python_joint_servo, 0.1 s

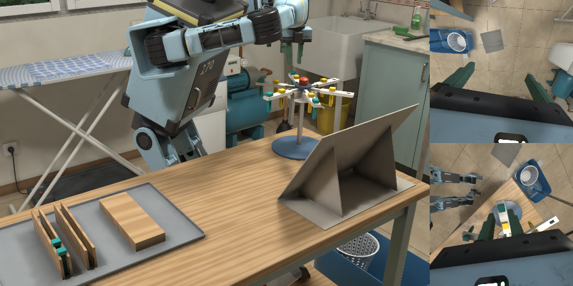R joints 124 -12 -86 81 -77 93 -27, 363 155 293, -1 1 -100, 86 52 0, 29. L joints 112 129 -81 132 -83 99 -126, 162 539 238, 0 0 -100, -77 64 0, 110. Torso joints 459. Base. Camera 856 -1549 770, -39 82 -42, 90 43 0
right.servo_j([2.158, -0.207, -1.493, 1.414, -1.340, 1.623, -0.475])
right.gripper.move(0.029)
left.servo_j([1.953, 2.256, -1.405, 2.312, -1.457, 1.725, -2.205])
left.gripper.move(0.110)
torso.move(0.459)
base.move(0.000, 0.000, 0.000)

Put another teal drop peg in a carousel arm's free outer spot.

right.servo_j([2.156, -0.198, -1.493, 1.422, -1.340, 1.621, -0.476])
left.servo_j([1.952, 2.251, -1.400, 2.319, -1.455, 1.728, -2.194])
base.move(0.004, -0.005, 0.023)
